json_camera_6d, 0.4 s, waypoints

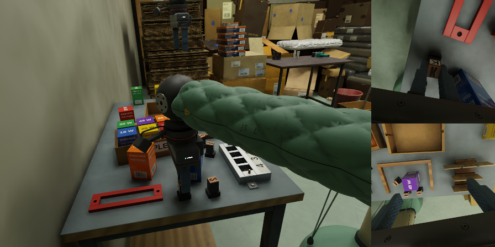R -20 -314 859, 5 91 41, -31 -38 87, 110. L -4 140 490, 5 91 41, -26 -38 88, 19. Camera 372, -5 -91 -41
{"right": {"position": [-0.020, -0.314, 0.859], "rotation": [-0.950, 0.169, -0.261, -0.307, -0.379, 0.873], "gripper": 0.110}, "left": {"position": [-0.004, 0.140, 0.490], "rotation": [-0.964, 0.148, -0.221, -0.262, -0.385, 0.885], "gripper": 0.019}}

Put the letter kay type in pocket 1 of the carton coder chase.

{"right": {"position": [-0.021, -0.314, 0.859], "rotation": [-0.950, 0.169, -0.261, -0.307, -0.378, 0.873], "gripper": 0.110}, "left": {"position": [-0.004, 0.098, 0.472], "rotation": [-0.985, 0.109, -0.137, -0.169, -0.404, 0.899], "gripper": 0.000}}
